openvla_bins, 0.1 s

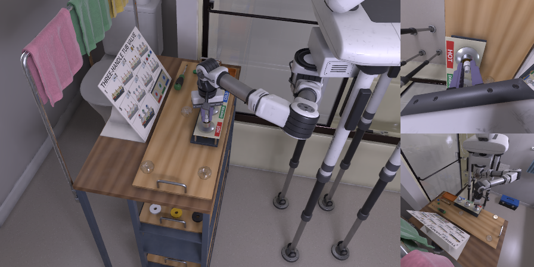R 24 -62 1413, -1 69 72, -99 11 -12, 16. Camera 1096, 2 -69 -72

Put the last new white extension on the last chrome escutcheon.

128 129 128 128 128 128 24
